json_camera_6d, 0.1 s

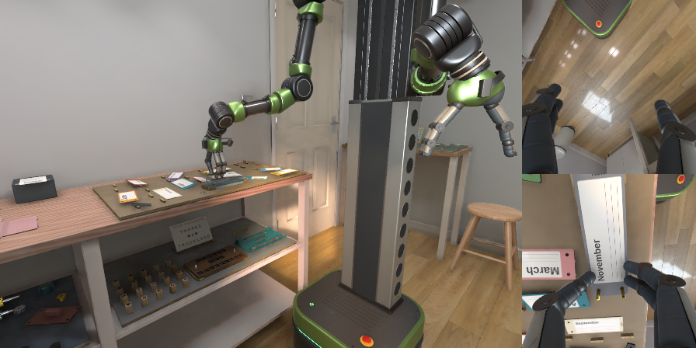R -182 -4 1052, 3 97 22, 64 16 -75, 39, tips 0 -28 145, 12 28 147, -12 28 147. L 420 -50 540, 3 98 22, 97 3 -25, 126, tips 0 75 145, 12 -74 147, -12 -74 147. Base. Camera 295, -3 -97 -22
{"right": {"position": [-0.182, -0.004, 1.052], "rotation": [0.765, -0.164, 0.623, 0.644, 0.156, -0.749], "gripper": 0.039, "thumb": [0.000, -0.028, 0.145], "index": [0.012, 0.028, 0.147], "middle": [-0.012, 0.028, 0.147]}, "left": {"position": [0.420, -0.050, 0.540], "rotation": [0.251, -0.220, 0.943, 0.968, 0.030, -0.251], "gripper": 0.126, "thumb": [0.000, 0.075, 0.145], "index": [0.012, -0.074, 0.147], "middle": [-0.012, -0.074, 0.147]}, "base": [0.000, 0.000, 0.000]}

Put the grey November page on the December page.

{"right": {"position": [-0.181, 0.013, 1.055], "rotation": [0.765, -0.163, 0.623, 0.643, 0.156, -0.750], "gripper": 0.024, "thumb": [0.000, -0.015, 0.142], "index": [0.012, 0.019, 0.144], "middle": [-0.012, 0.018, 0.144]}, "left": {"position": [0.420, -0.050, 0.540], "rotation": [0.251, -0.220, 0.943, 0.968, 0.030, -0.251], "gripper": 0.126, "thumb": [0.000, 0.075, 0.145], "index": [0.012, -0.074, 0.147], "middle": [-0.012, -0.074, 0.147]}, "base": [0.000, 0.000, 0.000]}
